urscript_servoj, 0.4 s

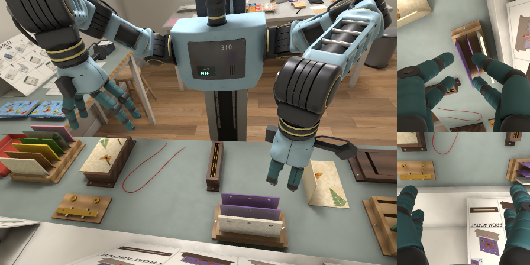R joints 137 21 -124 58 133 -103 -61, 531 -189 366, 0 0 -100, 0 100 0, 112, tips 19 -66 131, 19 66 131, -19 66 131, -19 -66 131. L joints 126 26 -124 69 -55 88 13, 556 192 239, -1 0 -100, 94 -34 -1, 21, tips 19 18 131, 19 -20 131, -19 -20 131, -19 20 131. Torso joints 630. Base. Camera 850 112 643, -70 -22 -68, -17 98 -13
servoj([2.3923, 0.3627, -2.1619, 1.0116, 2.3213, -1.7959, -1.0689]) # right
rq_move(0) # right
set_thumb([0.019, -0.066, 0.131]) # right
set_index([0.019, 0.066, 0.131]) # right
set_middle([-0.019, 0.066, 0.131]) # right
set_ring([-0.019, -0.066, 0.131]) # right
servoj([2.2003, 0.4571, -2.1654, 1.2095, -0.9536, 1.5440, 0.2192]) # left
rq_move(206) # left
set_thumb([0.019, 0.018, 0.131]) # left
set_index([0.019, -0.020, 0.131]) # left
set_middle([-0.019, -0.020, 0.131]) # left
set_ring([-0.019, 0.020, 0.131]) # left
set_torso([0.630])
set_base([0.000, 0.000, 0.0000])

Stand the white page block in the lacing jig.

servoj([2.3935, 0.3627, -2.1613, 1.0117, 2.3226, -1.7974, -1.0682]) # right
servoj([1.9661, 0.2628, -2.1866, 0.9128, -0.9556, 1.4350, 0.4639]) # left
rq_move(219) # left
set_thumb([0.019, 0.017, 0.131]) # left
set_index([0.019, -0.017, 0.131]) # left
set_middle([-0.019, -0.017, 0.131]) # left
set_ring([-0.019, 0.016, 0.131]) # left
set_base([0.000, 0.000, -0.0001])
